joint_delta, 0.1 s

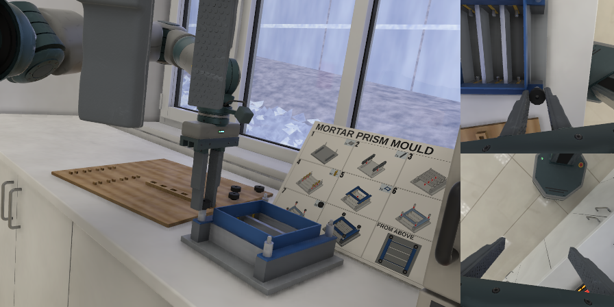R joints 116 38 -85 111 -63 101 -103, 496 -164 347, 0 0 -100, 0 100 0, 128. L joints -46 101 39 138 -91 79 30, 380 403 97, 0 0 -100, -43 -90 0, 30. Torso joints 742. Base. Camera 575 -384 361, -19 96 -19, 97 21 13

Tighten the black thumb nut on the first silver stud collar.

R501500500499501501500500 L500503500502497501145470 B500500500
